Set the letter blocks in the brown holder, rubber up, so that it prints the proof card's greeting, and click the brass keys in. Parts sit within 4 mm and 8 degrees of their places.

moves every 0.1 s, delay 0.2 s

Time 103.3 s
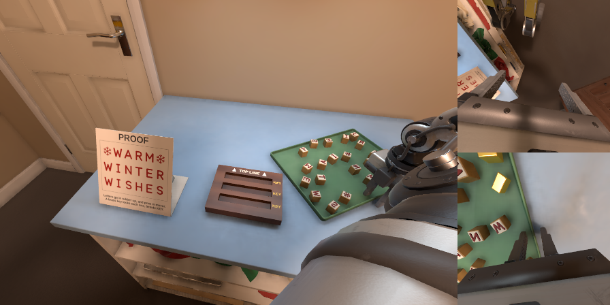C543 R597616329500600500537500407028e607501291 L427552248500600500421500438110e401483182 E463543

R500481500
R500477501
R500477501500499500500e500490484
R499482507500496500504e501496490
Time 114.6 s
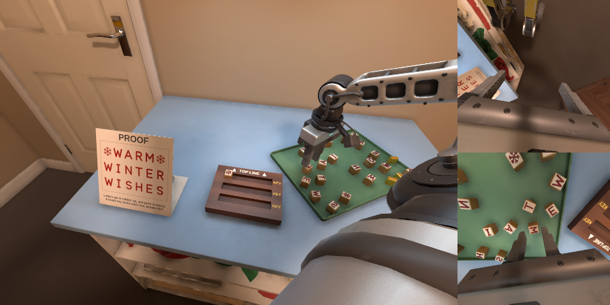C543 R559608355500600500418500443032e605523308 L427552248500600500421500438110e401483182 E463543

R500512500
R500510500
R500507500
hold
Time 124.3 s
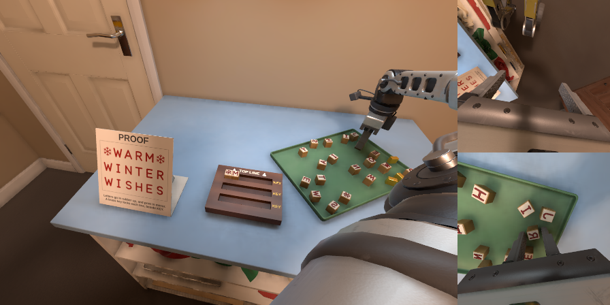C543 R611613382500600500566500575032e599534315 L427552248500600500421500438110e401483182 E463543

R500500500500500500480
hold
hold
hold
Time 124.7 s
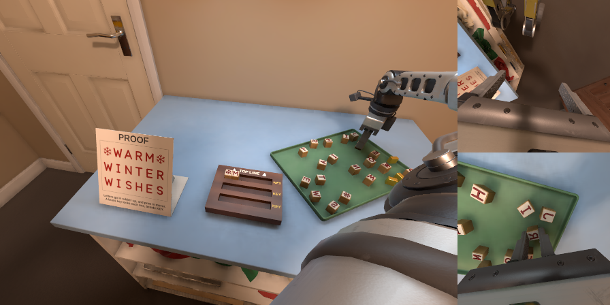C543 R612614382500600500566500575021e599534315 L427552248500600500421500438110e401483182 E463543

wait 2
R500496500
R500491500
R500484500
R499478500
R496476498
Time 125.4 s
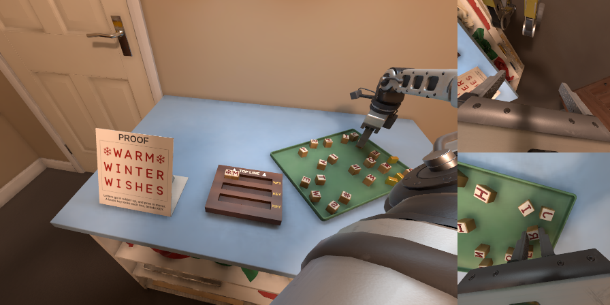C543 R611610382500600500566500576021e600532314 L427552248500600500421500438110e401483182 E463543

R490479496500498500500
R476486492499496500500
R462493487499494501500e507486489
R451498482500493501500e507486488
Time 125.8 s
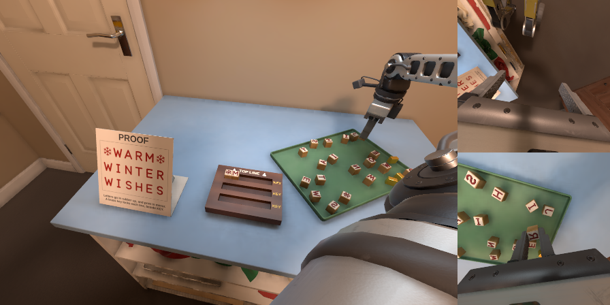C543 R606601380500600500563500577021e602526311 L427552248500600500421500438110e401483182 E463543

R445500479500492500500e505488490
R442501478499491500500
R441500479500491501500
R441500478500491501500
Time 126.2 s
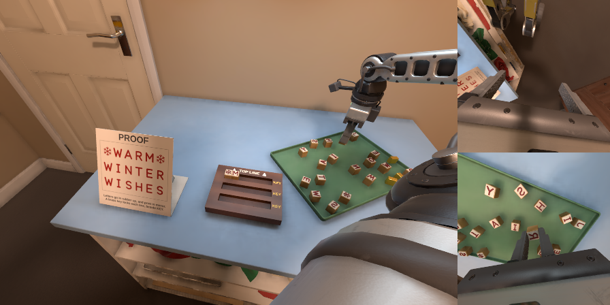C543 R583601372501600500554500584021e605521307 L427552248500600500421500438110e401483182 E463543

R441500478500491501500
R441500478499491500500
R441500478499491500500
R441500478500491500500
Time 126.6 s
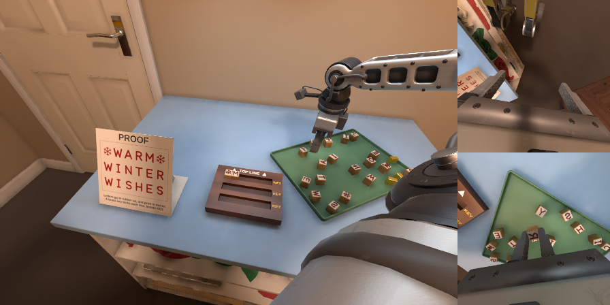C543 R558601362500600500542500591021e603524310 L427552248500600500421500438110e401483182 E463543

R441500478500491501500
R441501479500491501500
R442501479500492500500
R447502480500492500500e467535522
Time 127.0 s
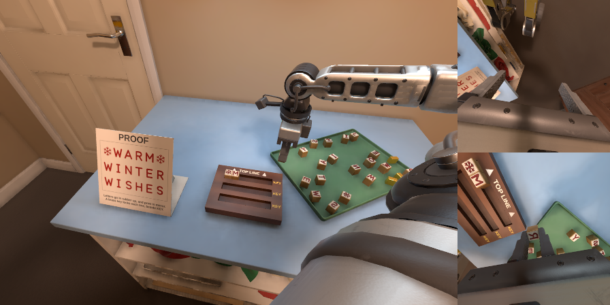C543 R532601352500600500529500596021e596538318 L427552248500600500421500438110e401483182 E463543

R454503483500493500500e467527519
R468504488500495500500
R482505494
R493505497499499501500
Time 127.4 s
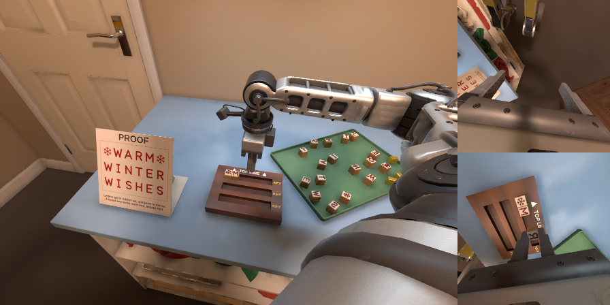C543 R513602344500600501519499598021e583550326 L427552248500600500421500438110e401483182 E463543

R498503499
R500501500500500500500
hold
hold
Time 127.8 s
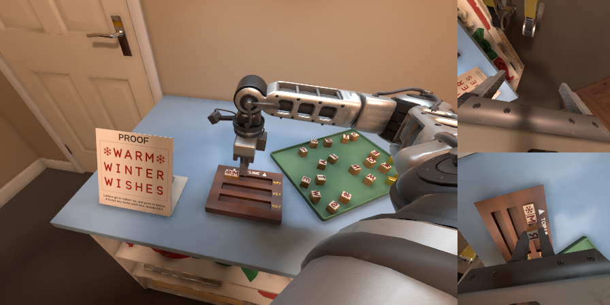C543 R511603344500600500519500598021e581552327 L427552248500600500421500438110e401483182 E463543

R501503500
R501507501
R501509501
R500509500
R500508500
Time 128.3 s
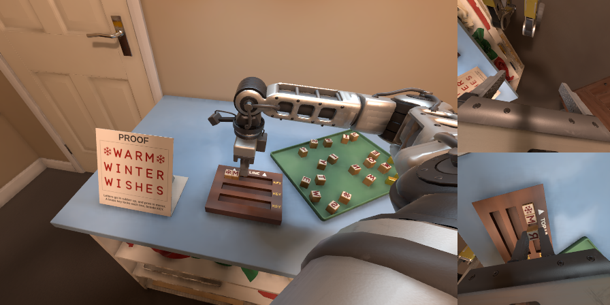C543 R511605344500600500519500598021e581552326 L427552248500600500421500438110e401483182 E463543

R500507500
R500506500
R499506500
R499505500
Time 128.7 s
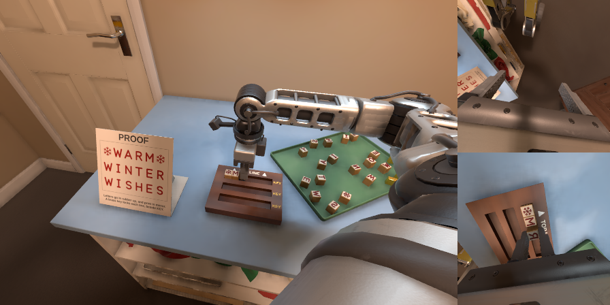C543 R511609344500600500519500598021e581553326 L427552248500600500421500438110e401483182 E463543

R499506500
R498505500
R498504500
hold
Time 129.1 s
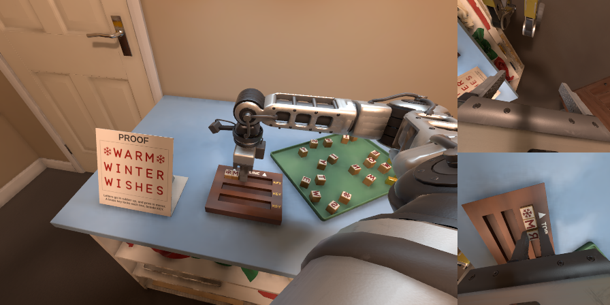C543 R511611344500600500519500598021e581554326 L427552248500600500421500438110e401483182 E463543

hold
R500501500500500500514
R500501500500500500507
R500500500
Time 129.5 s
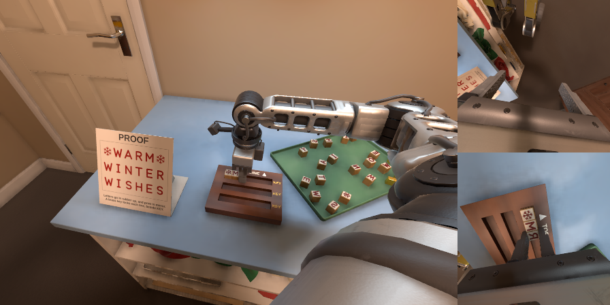C543 R510612344500600500519500598023e580554326 L427552248500600500421500438110e401483182 E463543

R500496500
R500492501
R500486501
R501482500500499500504
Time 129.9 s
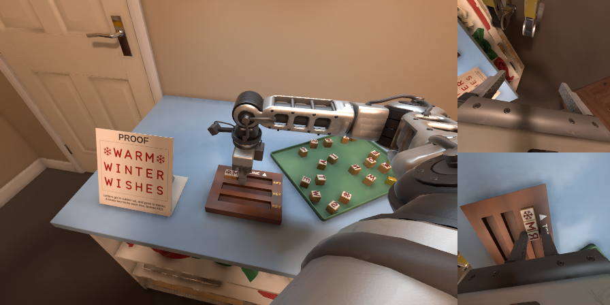C543 R511611344500600500519500598028e581554326 L427552248500600500421500438110e401483182 E463543

R507485501500495500500
R516490504500490500500
R529495507500482500500
R541499510500474500500
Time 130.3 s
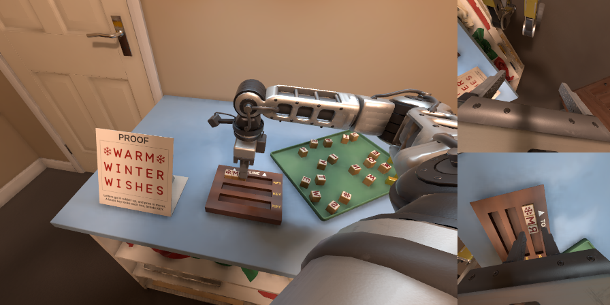C543 R513604345500600500513500599032e584550326 L427552248500600500421500438110e401483182 E463543

R550500512500468500500
R554500513500465500500
R555500513500464500500
R554500513500464499500
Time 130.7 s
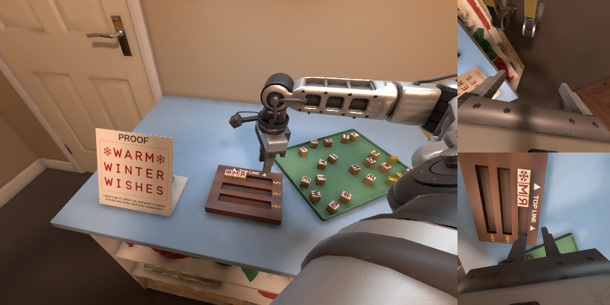C543 R531604349500600500473500596032e597536317 L427552248500600500421500438110e401483182 E463543

R554500513500464499500
R554500512500465500500
R550501512500467500500
R543503510500471500500
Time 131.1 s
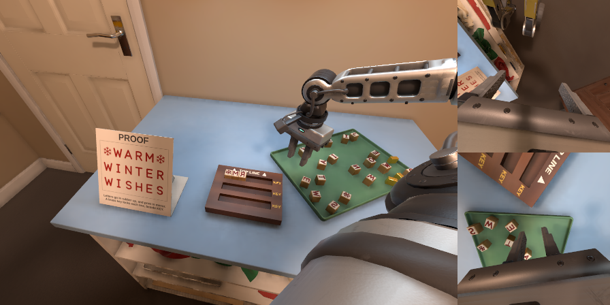C543 R555604355500600500428500569032e604521308 L427552248500600500421500438110e401483182 E463543

R530505507500480500500
R517505504500488499500
R507504502
hold
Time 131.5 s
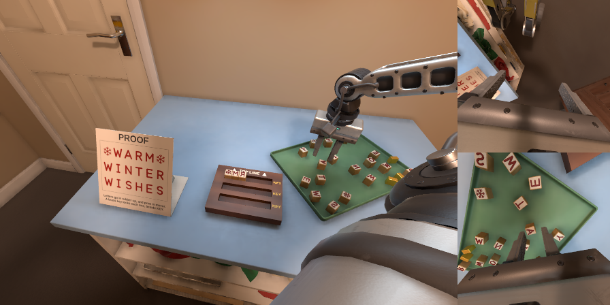C543 R571605359499600500408499539032e605517305 L427552248500600500421500438110e401483182 E463543

R500501500500500500500
hold
hold
R500504499
R500508499
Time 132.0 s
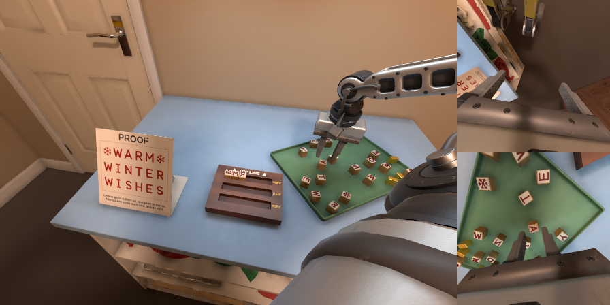C543 R572606359500600500407500537032e605517305 L427552248500600500421500438110e401483182 E463543

R500511500
R500512500
R500512500
R499510500
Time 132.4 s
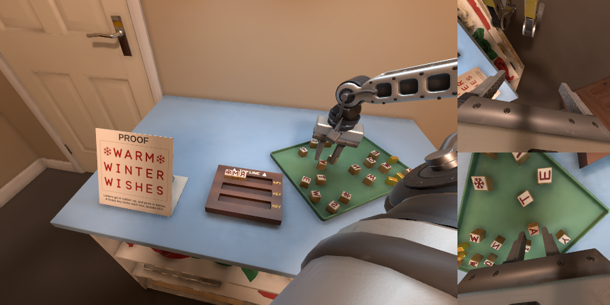C543 R572610359500600500407500537032e605518307 L427552248500600500421500438110e401483182 E463543

R500506500
R500504500
hold
hold
